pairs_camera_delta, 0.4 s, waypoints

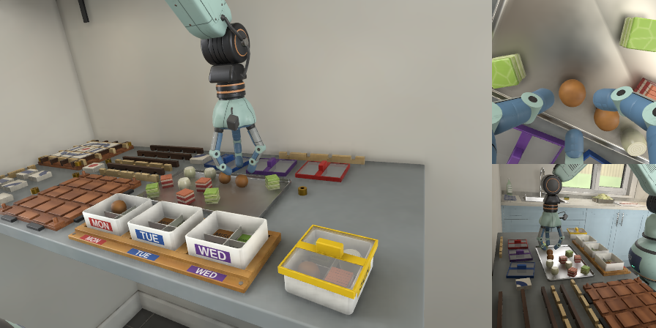R -15 3 686, 10 94 33, -88 -7 48, 40, tips 0 -28 147, 24 14 146, -24 14 147. Base. Camera 1146, -11 -93 -34

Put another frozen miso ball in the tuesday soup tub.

position x=+3 y=-1 z=+2 rotation rx=+0.2 ry=-0.4 rz=-0.7 grip=-1 thumb thumb_x=+0 thumb_y=+0 thumb_z=+0 index index_x=+0 index_y=+1 index_z=+0 middle middle_x=+0 middle_y=+0 middle_z=+0 | base forward=+0 left=+0 turn_left=+0.0
